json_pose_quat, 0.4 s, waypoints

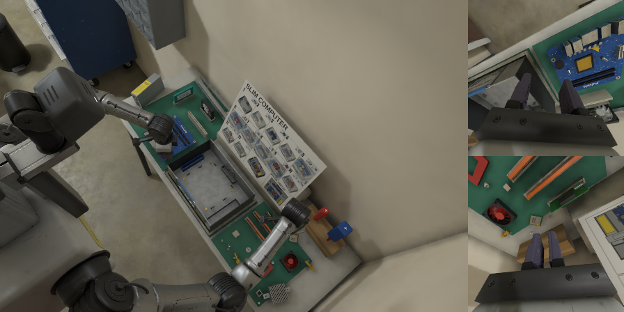R 605 -370 119, 14 -7 -99, 49 87 0, 12. L 442 158 116, 0 0 -100, 64 77 0, 51. Base. Camera 192 -389 1254, 34 28 -90, 75 -66 8
{"right": {"position": [0.605, -0.370, 0.119], "rotation": [0.075, 0.250, 0.965, -0.018], "gripper": 0.012}, "left": {"position": [0.442, 0.158, 0.116], "rotation": [0.000, 0.341, 0.940, -0.002], "gripper": 0.051}, "base": [0.000, 0.000, 0.000]}

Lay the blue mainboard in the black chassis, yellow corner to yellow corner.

{"left": {"position": [0.471, 0.235, 0.106], "rotation": [-0.001, 0.076, 0.997, 0.000]}, "base": [0.000, 0.000, 0.001]}
